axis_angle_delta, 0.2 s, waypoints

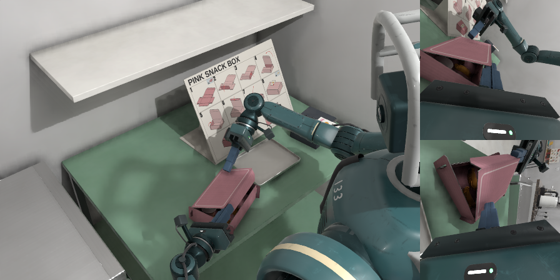R 525 -133 903, -20 79 -58, -14 56 81, 0. L 414 -12 907, 25 -97 0, -84 -21 50, 0. Base. Camera -37 512 1727, 54 -55 -64, -71 -70 0

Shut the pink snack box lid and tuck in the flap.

right position: 0.5 0.1 -0.7; rotation: -0.74 -0.25 -0.62 0.1; gripper: 0.1
left position: -0.2 -0.1 -1.1; rotation: 0.26 -0.97 0.00 13.9; gripper: 0.0
base: 0.0 0.0 0.0
